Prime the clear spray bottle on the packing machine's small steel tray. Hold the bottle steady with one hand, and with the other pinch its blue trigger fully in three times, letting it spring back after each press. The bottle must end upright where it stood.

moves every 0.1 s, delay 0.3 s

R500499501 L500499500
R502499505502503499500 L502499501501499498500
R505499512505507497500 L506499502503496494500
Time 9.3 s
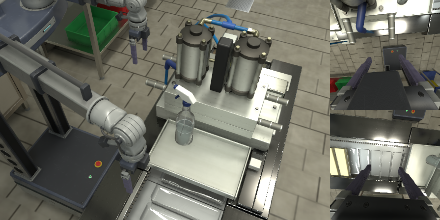C550 R480708359500600500541500591080e459645374 L477708496500600500459500409080e454645506

R508498521509512495500 L512498502505494489500
R512496529512516493500 L517495501507492485500
R515493535516520492500 L521491500507491481500
R516490538518522492500 L524487499507490478500
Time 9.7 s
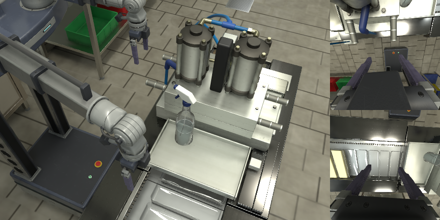C550 R482708363504600506549493587080e459645375 L480708496507600504464506407080e452645504

R516486539520523494500 L525483496505491476500
R516484539521523495500 L525479492503492476500
R516481538523522496500 L524476488501494475500
R515477537523521497500 L523472485499496475500
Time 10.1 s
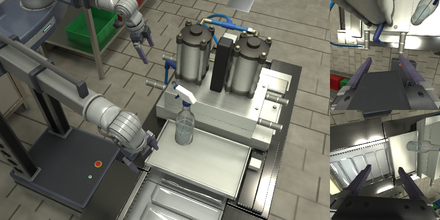C550 R488705378519595526570468564080e456645377 L489703495534593516481523405080e446645498

R514475535524520498500 L520470482498498476500
R512472534525519499500 L517469479496500477500
R511470533526518500500 L514468475495502478500
R510468531527517502500 L511467473494503479500
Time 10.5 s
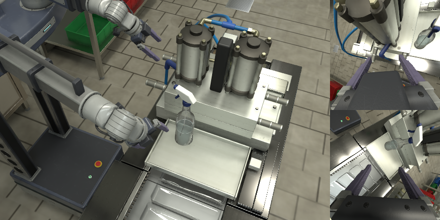C550 R495696393534582546582450528080e453645379 L498693489562576518496526404080e439645493

R509465529527516503500 L509467471494504480500
R508463527528514503500 L506467469493506481500
R506461525529513504500 L503467466492507482500
R505459523529512505500 L500468465492508483500
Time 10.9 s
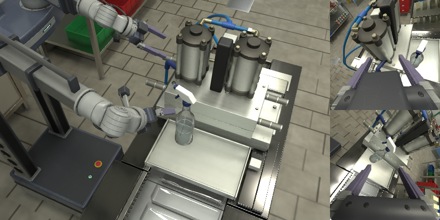C550 R499684405546562563586450488080e450645381 L503680478582556511499519402080e433645488

R503458521529510505500 L497469464492510485500
R501457519530508506500 L495470463492511486500
R500458516529507506500 L492472464492511487500
R498460512527505506500 L491475465493510489500
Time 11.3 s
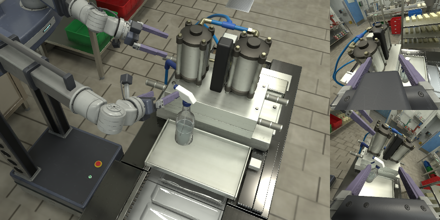C550 R502667416555534576583470453080e447645383 L503667462594534493490508401080e428645485

R498467509522503504500 L491480472494509492500
R498474506517502503500 L492485478496507494500
R499483504511501502500 L495491488497505496500
L498495495
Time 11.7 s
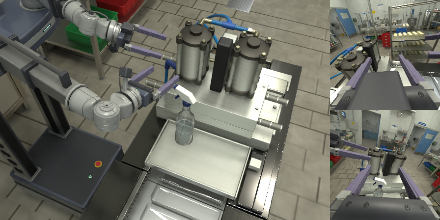C550 R501653420558512580581495442080e445645385 L500658449595521478478501403080e424645482

R499497501
hold
hold
hold
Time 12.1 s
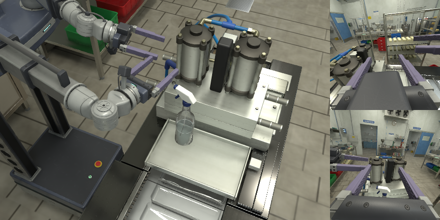C550 R501650421559507581581500441080e444645385 L499656447595518475475500403080e423645481

hold
R500499501
R500499502 L500499501
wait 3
L500500501
R500502500e501503500 L500502501e500503500
R500506500e501507500 L500506501e500507500
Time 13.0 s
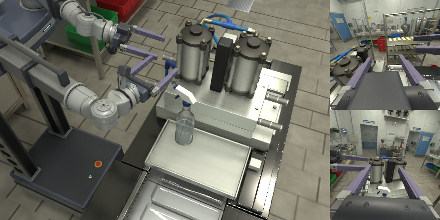C550 R501650421559507581581500441080e444645386 L499656447595518475475500403080e423645482

R500510501e500512500 L500510501e500512500
R500514501e500515500 L500514501e500515500
R500519501e500519500 L500519501e500519499
R500523500e500522500 L499523500e500522499
R500527500e500524500 L499527500e500524499
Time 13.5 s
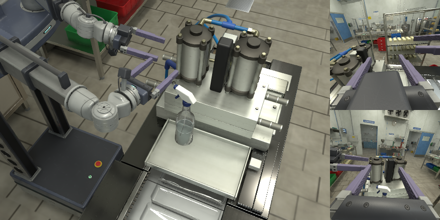C550 R501653421559507581581500441080e444649386 L499659447595518475475500403080e423649482

R500529500e500524500 L500529500e501524499
R500527501e500524500 L500528501e501524499
R500526501e500523500 L500526501e500523500
R499526501e500523500 L500526501e500523500
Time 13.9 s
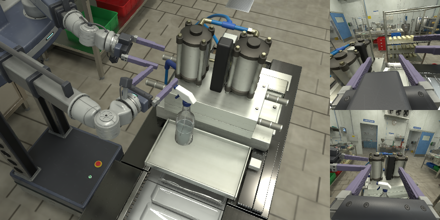C550 R501663421559508581581500441080e444659386 L499669447595518475475500403080e423659482

R499526501e500524500 L500526501e500524499
R500525501e500524500 L500525501e500524499
R500525500e501523500 L500525501e500523499
R500525500e500523500 L500525500e500523499
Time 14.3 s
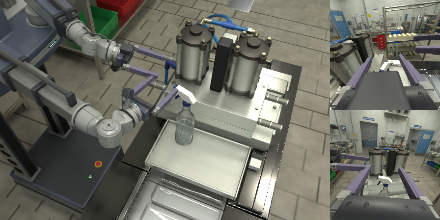C550 R501675421559509581581500441080e444669386 L499681447595519475475500403080e423669482

R500525500e500523500 L500525500e500523499
R500525501e500524500 L499525500e500524499
R500525501e500524500 L499526501e500524500
R500525501e500524500 L500526501e500524500
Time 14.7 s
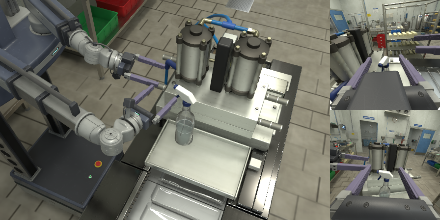C550 R501683421559509581581500441080e444679386 L499690447595519475475500403080e423679482

R500525501e500524500 L500525501e500524500
R500525501e500523500 L500525500e500523499
R499526500e500524500 L500526500e500524499
R499525500e500523500 L500525501e500523499
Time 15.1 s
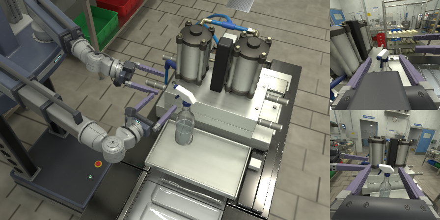C550 R501693421559509581581500441080e444689386 L499700447595519475475500403080e423689482

R500525500e500524500 L500525501e500524500
R500524501e501524500 L500525501e500524500
R500525501e500524500 L500525500e500524499
R500525501e500524500 L500525501e500524499
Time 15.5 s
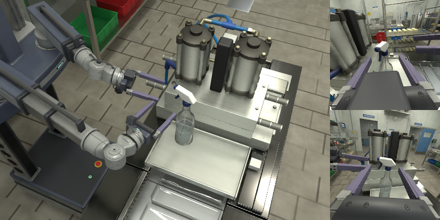C550 R501704421559509581581500441080e444699386 L499711447595519475475500403080e423699482

R500526501e500524500 L500526501e500524500
R500525500e500524500 L500525501e500524500
R500522500e500523499 L500522500e499523499
R500518500e500523499 L499518500e499523499
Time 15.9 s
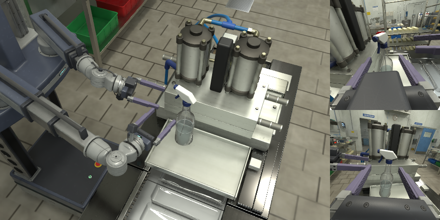C550 R501714421559509581581500441080e444709386 L499721447595519475475500403080e423709482

R499513501e500516500 L499513500e499516500
R499507501e500509500 L500507501e500509500
L500502501
hold
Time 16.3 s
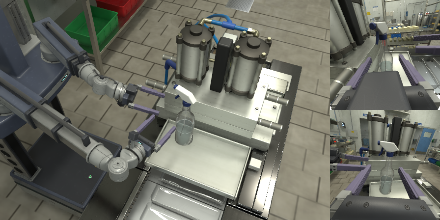C550 R501722421559507581581500441080e444718386 L499729447595518475475500403080e423718482

hold
R505496506501500499500 L509499500500502500480
R510493512502500498500 L519499500500504500500
R515491518503500498500 L530498498500506499500
R517490521504500498500 L535498496500507499500
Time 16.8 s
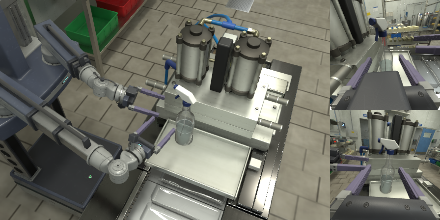C550 R501723421559507581581500441080e444718386 L499730447595518475474500403080e424718482

R518490523504499498500 L537498493500508499500
R517491523503500497500 L535498491499508500500
R514493521502500498500 L531498490499508500500
R511494518 L526498490500507499490
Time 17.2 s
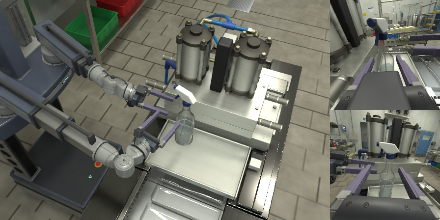C550 R507719428559501581581500441080e450718392 L511729445593517467466500406060e437718483

R509496513501500499500 L518498492500505499500
R506498509 L512499494500503500500
hold
R500499501 L501499500
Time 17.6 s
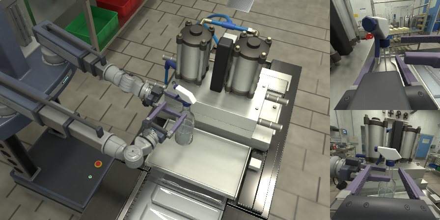C550 R513717436558498581581500442080e455718398 L524729441589517457457500410060e449718483

hold
R500499500 L500499501500500500460
L500499500500500500460
L500499500500500500460
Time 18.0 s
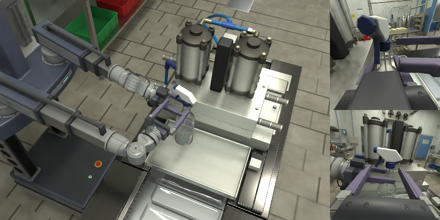C550 R514717438558498581581500442080e455718399 L526729440588517456455500411050e450718483

hold
hold
hold
hold
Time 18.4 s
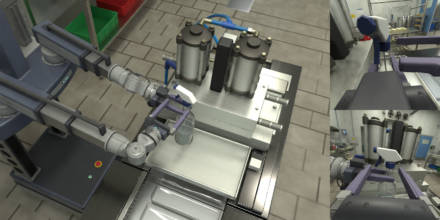C550 R514717438558498581581500442080e456718399 L526729440588517456455500411034e451718483

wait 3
R505499508
R510499515
R513499521
R514499521
R512499519
R509499514500500500496
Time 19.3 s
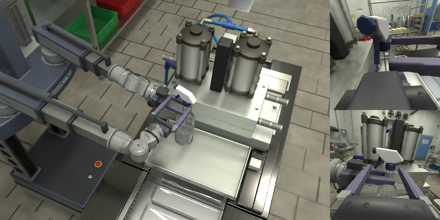C550 R517717443558498581581500442080e459718403 L526729440588517456455500411034e451718483

R506500509
R504500505500500500484
R503499502
R503499500500500500490
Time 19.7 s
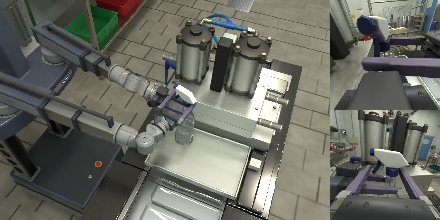C550 R522717448558498581581500442076e462718408 L526729440588517456455500411034e451718483

R504499499500500500490
R503499499500500500490
R502499500500500500490
hold
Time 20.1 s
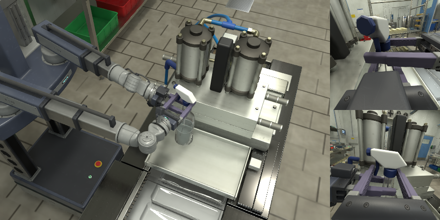C550 R523717448559498581581500441057e464718408 L526729440588517456455500411034e450718483

hold
hold
R500499501500499500490
hold
hold
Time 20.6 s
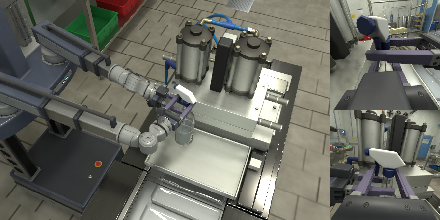C550 R524717448559498581581500441054e464718408 L526729440588517456455500411033e451718483

R500499501500500500510
R500499501500500500508
hold
hold
